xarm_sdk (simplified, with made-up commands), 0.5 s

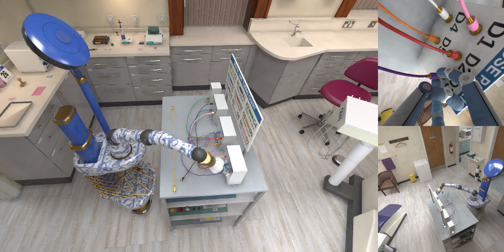R 763 -318 1013, 69 -1 -72, 72 0 69, 19, tips 0 28 102, 10 -7 143, -11 -5 143. Base. Camera 496 -793 1968, 6 65 -75, 100 -7 2
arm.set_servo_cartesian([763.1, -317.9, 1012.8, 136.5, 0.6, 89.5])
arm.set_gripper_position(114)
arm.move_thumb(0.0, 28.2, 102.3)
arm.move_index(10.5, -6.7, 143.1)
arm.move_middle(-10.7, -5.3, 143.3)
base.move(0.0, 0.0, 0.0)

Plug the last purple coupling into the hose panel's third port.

arm.set_servo_cartesian([766.8, -316.4, 1013.8, 136.0, 0.6, 89.5])
arm.set_gripper_position(101)
arm.move_thumb(0.0, 28.5, 101.5)
arm.move_index(-10.5, -0.8, 132.1)
arm.move_middle(10.2, -2.3, 131.7)
base.move(-0.2, -0.1, 0.0)
